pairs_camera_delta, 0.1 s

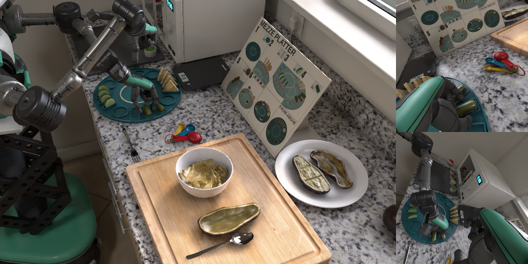R -177 -227 1264, 0 74 67, 12 -67 74, 29, tips 16 16 107, 16 78 108, 6 43 75, -10 41 66, -21 39 59. L -180 -82 1494, 11 89 44, -93 24 -27, 20, tips 15 -22 124, 15 -71 125, 6 -43 73, -10 -40 65, -22 -39 59. Base. Camera 973, 0 -74 -67

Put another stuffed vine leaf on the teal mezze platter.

R: position x=+0 y=+0 z=+0 grip=-1 thumb thumb_x=+0 thumb_y=+1 thumb_z=+0 middle middle_x=+0 middle_y=+0 middle_z=+0 ring ring_x=+0 ring_y=+0 ring_z=-1 little little_x=+0 little_y=+0 little_z=+0 | L: position x=-1 y=-23 z=-16 rotation rx=+0.0 ry=+0.5 rz=+0.5 grip=+3 thumb thumb_x=-1 thumb_y=+2 thumb_z=+0 index index_x=-1 index_y=-2 index_z=+0 middle middle_x=+0 middle_y=+0 middle_z=+1 ring ring_x=+0 ring_y=+0 ring_z=+0 little little_x=+0 little_y=+0 little_z=+0 | base forward=+0 left=+0 turn_left=+0.0
